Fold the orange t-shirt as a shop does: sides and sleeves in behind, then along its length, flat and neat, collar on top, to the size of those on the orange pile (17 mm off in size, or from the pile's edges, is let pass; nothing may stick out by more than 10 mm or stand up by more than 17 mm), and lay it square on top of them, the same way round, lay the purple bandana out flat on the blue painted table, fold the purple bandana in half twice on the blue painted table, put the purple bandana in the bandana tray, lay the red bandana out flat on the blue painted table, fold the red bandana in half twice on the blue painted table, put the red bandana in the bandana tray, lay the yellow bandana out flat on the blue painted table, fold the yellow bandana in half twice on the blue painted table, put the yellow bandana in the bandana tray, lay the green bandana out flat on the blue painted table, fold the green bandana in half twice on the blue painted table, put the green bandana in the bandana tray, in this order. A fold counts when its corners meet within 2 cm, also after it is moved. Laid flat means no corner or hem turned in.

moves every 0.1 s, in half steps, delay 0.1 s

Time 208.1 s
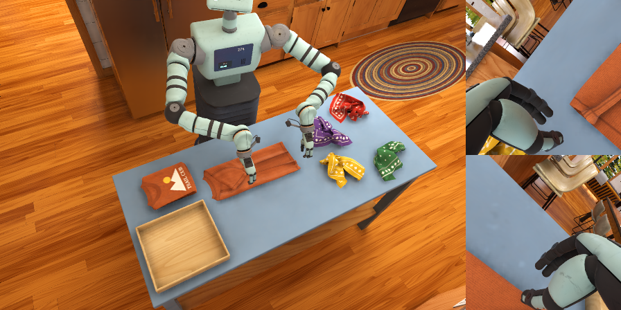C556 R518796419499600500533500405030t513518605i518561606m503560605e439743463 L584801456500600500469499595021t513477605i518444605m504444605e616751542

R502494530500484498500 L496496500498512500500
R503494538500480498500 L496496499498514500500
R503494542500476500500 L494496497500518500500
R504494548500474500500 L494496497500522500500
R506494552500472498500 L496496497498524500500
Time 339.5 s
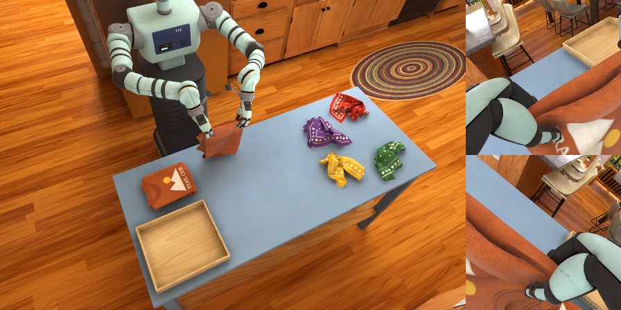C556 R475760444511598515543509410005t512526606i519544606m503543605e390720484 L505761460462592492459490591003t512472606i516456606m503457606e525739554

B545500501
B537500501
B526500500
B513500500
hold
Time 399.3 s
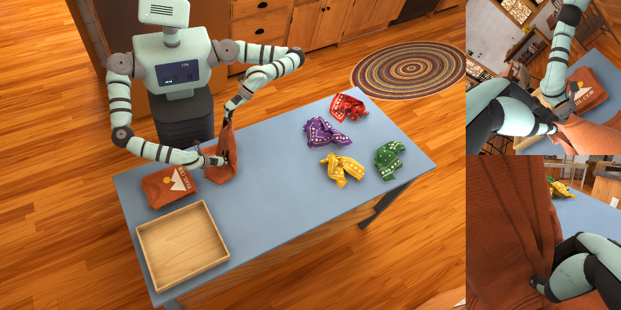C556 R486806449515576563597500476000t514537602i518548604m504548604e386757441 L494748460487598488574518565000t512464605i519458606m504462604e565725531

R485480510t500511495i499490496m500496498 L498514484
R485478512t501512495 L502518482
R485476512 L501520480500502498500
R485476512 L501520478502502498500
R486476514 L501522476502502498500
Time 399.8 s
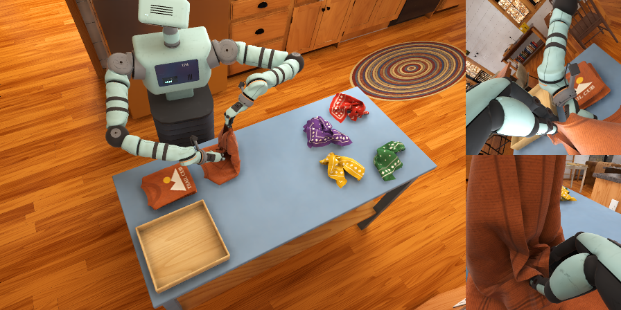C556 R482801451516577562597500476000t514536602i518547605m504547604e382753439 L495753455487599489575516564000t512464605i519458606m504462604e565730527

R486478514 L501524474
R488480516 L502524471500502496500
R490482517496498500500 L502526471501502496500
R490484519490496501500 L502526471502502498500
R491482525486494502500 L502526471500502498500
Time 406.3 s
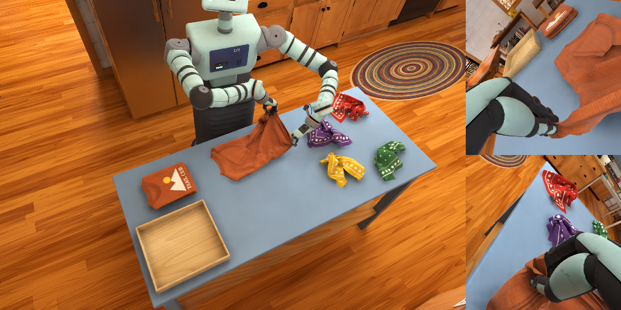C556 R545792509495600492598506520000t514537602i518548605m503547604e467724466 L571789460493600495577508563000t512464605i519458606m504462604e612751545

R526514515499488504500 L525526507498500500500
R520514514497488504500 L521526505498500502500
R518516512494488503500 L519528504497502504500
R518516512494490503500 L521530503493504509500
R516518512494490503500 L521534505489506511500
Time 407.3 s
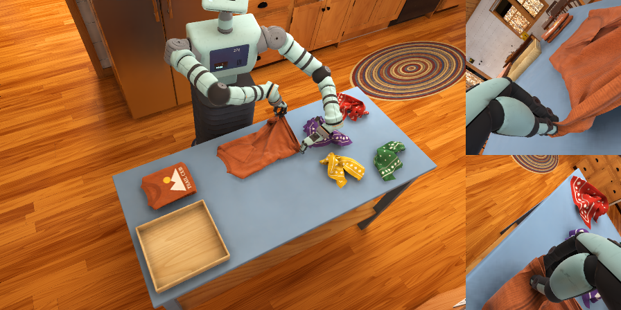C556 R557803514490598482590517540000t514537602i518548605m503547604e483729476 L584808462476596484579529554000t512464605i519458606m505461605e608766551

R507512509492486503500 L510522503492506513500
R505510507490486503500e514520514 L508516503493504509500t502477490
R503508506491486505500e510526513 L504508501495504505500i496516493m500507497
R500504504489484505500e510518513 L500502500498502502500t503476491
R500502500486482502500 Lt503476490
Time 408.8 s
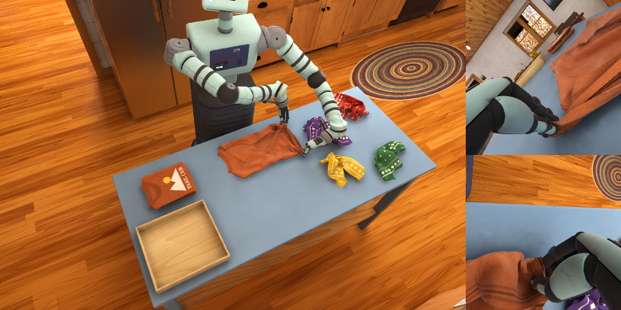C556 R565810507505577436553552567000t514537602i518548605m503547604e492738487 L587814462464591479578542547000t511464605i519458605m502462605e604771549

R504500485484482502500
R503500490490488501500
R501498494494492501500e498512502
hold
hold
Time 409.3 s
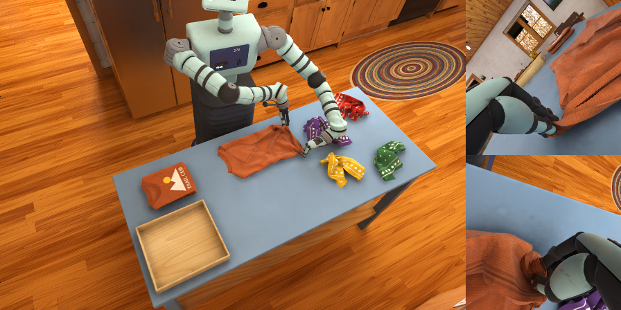C556 R567810503514569429542561567000t514537602i518548605m503547604e492739487 L587814462464591479578542547000t511464605i519458605m502462605e604771549

hold
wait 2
Lt503479492i497513494m502503497
Lt502495498i499500499m501493500
Lt501513500i500486501m500481501
Lt502521500i500481500m499481501
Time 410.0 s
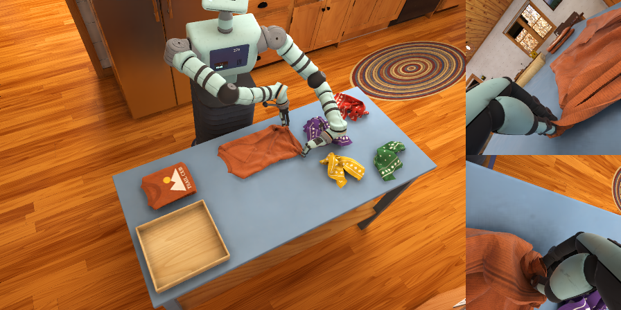C556 R567810503514568429542561567000t514537602i518548605m503547604e492740488 L587814462464591479578542547000t511463605i518456606m503459605e604771549

Lt502523499i499481499m500479500
Lt501515499
Lt500506499i499495499m501494499
hold
Li500501500
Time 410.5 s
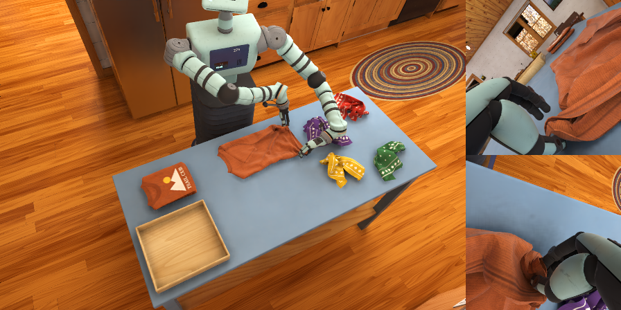C556 R567810503514568429542561567000t514537602i518548605m503547604e492740487 L587814462464591479578542547035t513484604i517436605m504437605e604771549

hold
L498494502
hold
L496492500
L496490500
L498490502
L498490502
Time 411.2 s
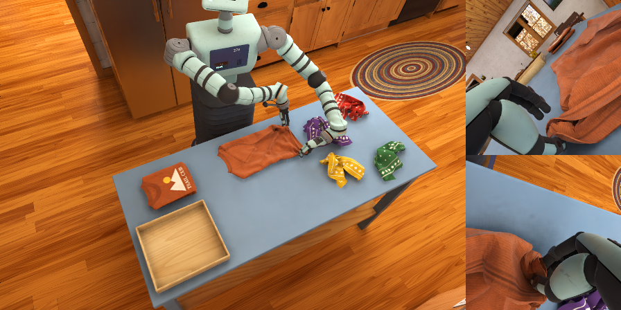C556 R567810503514568429542561567000t514537602i518548605m503547604e492740487 L587813462464591479578542547035t513485604i518437605m504437605e604770549

L496488502
L496488500
L498486502
L503480506
L505474507
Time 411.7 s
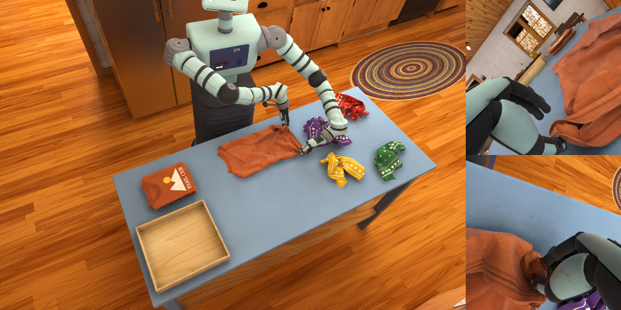C556 R567810503514568429542561567000t514537602i518548605m503547604e492740487 L587811463464591479578542547035t513485604i518437605m504437605e605770550

L507468511
L507464511
L505464511
Re496516500 L503472508
Re490540499 L500484504
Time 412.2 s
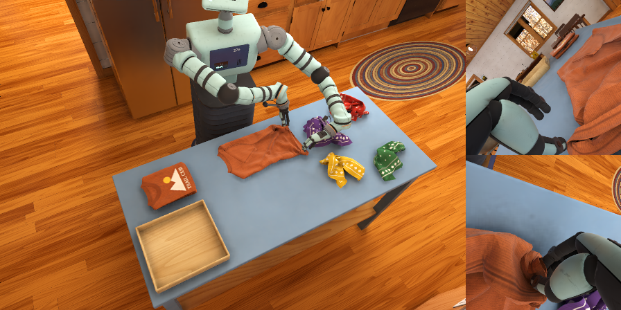C556 R567810503514568429542561567000t514537602i518548605m503547604e492740487 L589803465464591479578542547035t513485604i518437605m504437605e608766553

Re484556502
Re485558508
R498496502 L495486505
R500496504 L491474511502496498500
R504496503 L492466515503492494500
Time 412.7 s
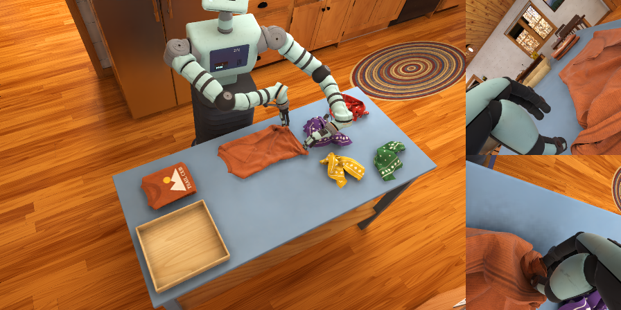C556 R567810503514569429542561567000t514537602i518548605m503547604e489751488 L590801465464591479578542547035t513485604i518437605m504437605e609765554

R506496503e511486507 L490462515505490493500
R508496503e513484508 L488460518505490491500
R510496503 L486462518507488489500
R510496503 L486466518507488491500
R508496503e506512513 L488470518507490493500
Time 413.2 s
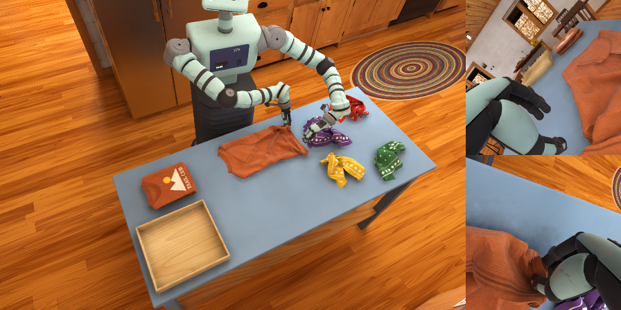C556 R570810504514568429542561567000t514537602i518548605m503547604e491748490 L588791470474594480576533557035t513485604i518437605m504437605e614758562

R504496501e503514510 L490478513505492493500
L491484509503494496500
R498496502 L495488505502496498500
hold
hold
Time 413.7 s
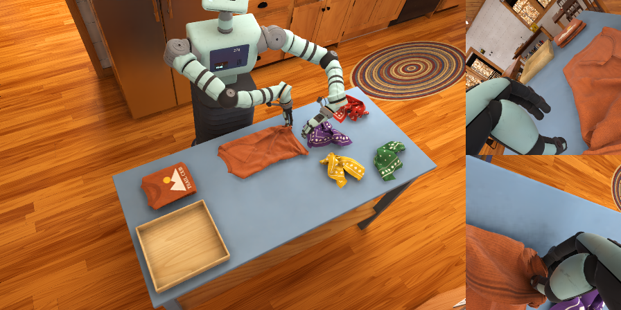C556 R571810504514569429542561567000t514537602i518548605m503547604e492750492 L586786473480596483573526563035t513485604i518437605m504437605e617753565

hold
Rm500496499
Rt500507497i499493497m500499499
Rt499494501i499504500m500507501e504490501
Rt499481503i499513501m500513501
Rt499478502i500515500m500514501
Rt500482502m500511501
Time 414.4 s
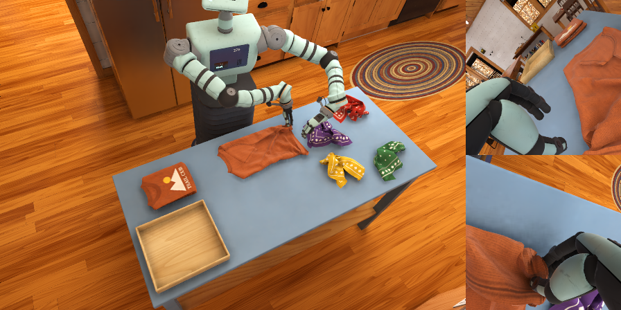C556 R571810504514568428542561567006t513533603i518551605m503553605e492749491 L586786473480596483573526563035t513485604i518437605m504437605e617753565

Ri500506500
Rt500497500
hold
hold
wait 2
Re506488501
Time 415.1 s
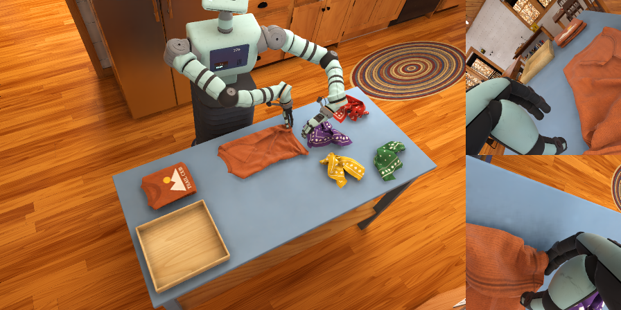C556 R571810504514568429542561567035t513516604i517563605m503563605e492749491 L586786473480596483573526563035t513485604i518437605m504437605e617753565

R498496500
hold
R498496502
hold
R498494502
Re500508504
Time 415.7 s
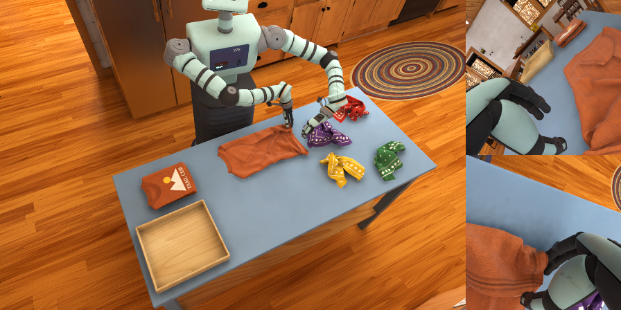C556 R572809504514568429542561567035t513516604i517563605m503563605e493747491 L586786473480596483573526563035t513485604i518437605m504437605e617753565

R498496502
R498496502
R500494502
R500492502
R500488502502502498500
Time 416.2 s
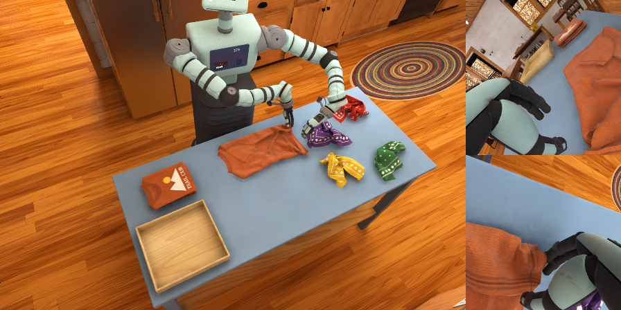C556 R572809504514568429542561567035t513516604i517563605m503563605e493748492 L586786473480596483573526563035t513485604i518437605m504437605e617753565

R502484504506506497500
R502480504509508495500e503484496
R502478504509508495500e503476492
R504476501511510495500e503474494
R504474503513512494500e503472494
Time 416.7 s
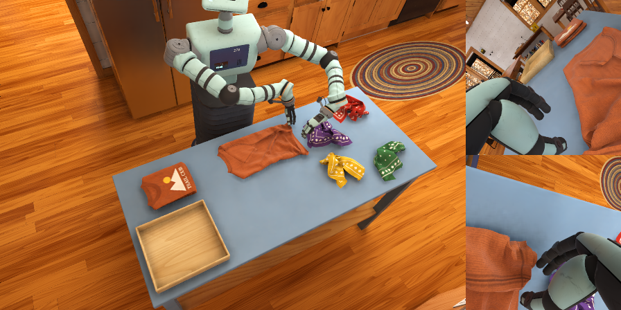C556 R573805505513573433548555568035t513516604i517563605m503563605e493744491 L586786473480596483573526563035t513485604i518437605m504437605e617753565

R504474503515512492500e501468492
R502474504515514492500e501468490 L496498502
R502474502515514492500e499470490
R502478502517512492500t500499500i500501500m500501500e497474490 Lt500501500i500499500m500499500
R500480500515514494500e495480491
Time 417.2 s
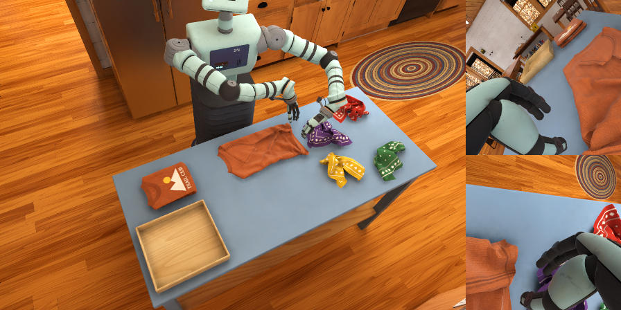C556 R575799506510581442560541569035t513516604i517563605m503563605e493735488 L586786473480596483573526563035t513485604i518437605m504437605e617753565

R498486500513516494500e495492491 Le502494500
R494488499509516493500
R489486495505520493500 L496494502500498500500
R485488492505524493500 L494496503502494500500
R481490490505524493500 L494496503502492498500
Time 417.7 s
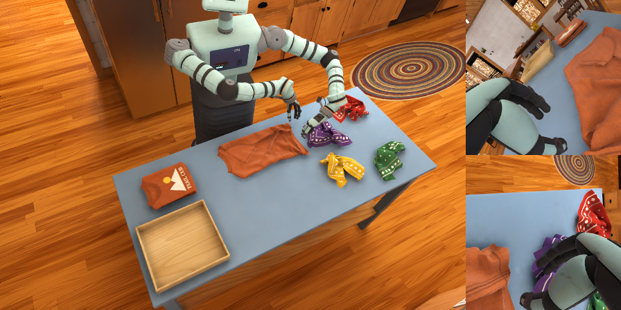C556 R574796505506586449573531561036t513515604i518564605m503564606e491731484 L586786473480596483572526564037t513485604i518436605m504436605e618752566

R474490487505526493500 L492496501502492498500
R470490484505528491500 L490494501502490500500
R468490482505528491500 L490494503502488500500
R463490478505530491500 L490494503502486500500
R459490477507532491500 L490494503502486500500
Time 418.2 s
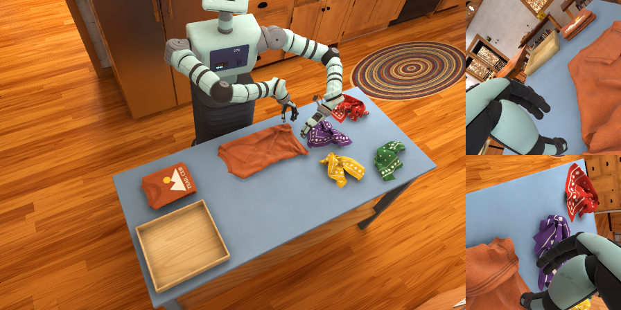C556 R567794500500588453589522541036t513515604i518564605m503564606e485729478 L584786473483597483565524572037t513485604i518436605m504436605e618750567

R457490475507532493500 L490494503504484498500
R452490474507532493500 L488494501504484498500
R450490470507534491500 L486494502502482500500
R448490468507536491500 L486494504502482500500
R445490466507536491500 L486494504504482500500
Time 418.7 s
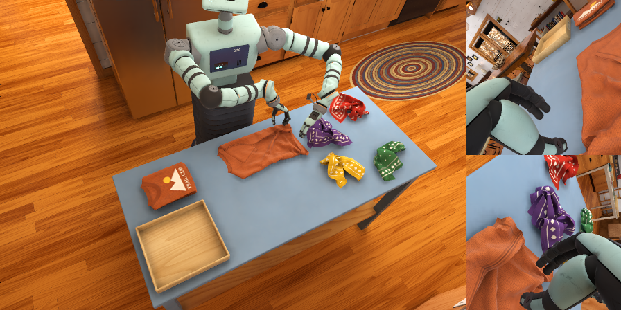C556 R554792492494592460599511511036t513515604i518564605m503564606e475727470 L582785473486598483553521582037t513485604i518436605m504436605e619746569

R443490467507534491500 L486492502504480498500
R441492465507534491500 L486492502504478498500
R439492465507536491500 L486494504504478500500
R439492463507536491500 L486494504504478500500
R439492463507536491500 L484494504506478499500
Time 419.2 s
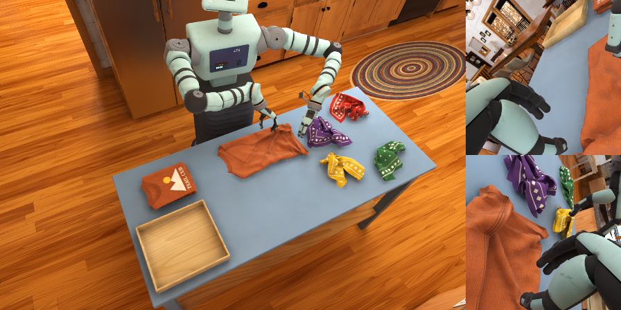C556 R538790483491595470598502478036t513515604i518564605m503564606e460727463 L579784474491598485536518592037t513485604i518436605m504436605e620743569

R437492464507536491500 L484494502506478499500
R437492464507534491500 L486494502504478498500
R439492463505534493500e446492491 L484492504504478498500
R439492463505534493500e449490494 L486492504504478500500
R439494465507532491500e441492495 L486494502504478500500
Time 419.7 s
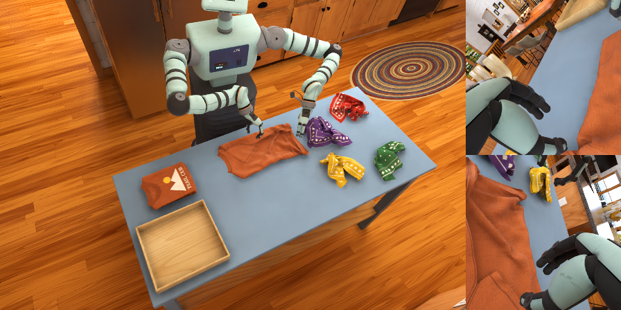C556 R522789472491597479585497447036t513515604i518564605m503564606e444727459 L575783474495599488515513598037t513485604i518436605m504436605e620744566

R439494465507532491500e439498497 L486494502506478497500
R441492465505532493500 L486494502506478497500
R443494467505530493500 L486494504504480500500
R446494468505528493500 L486494504504482500500
R448494470505526493500 L488494503504482498500
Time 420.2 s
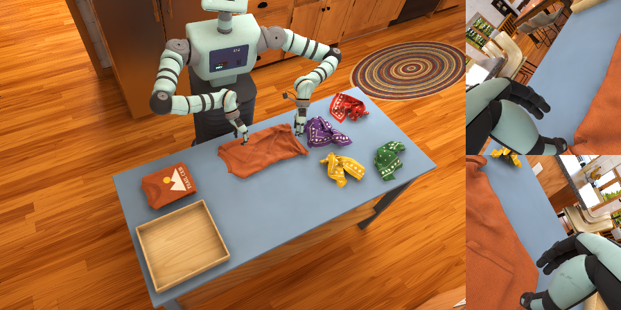C556 R506788463494599488565494424036t513515604i518564605m503564606e427726459 L573783475498600491495509600037t513485604i518436605m504436605e619746561

R450494472505524493500 L488494503504482498500
R452494474503524494500 L488494501504484500500
R454496473503522496500 L490494501504484500500
R461496477503520496500 L490496503502486500500
R463494480503518496500 L492494503502488498500
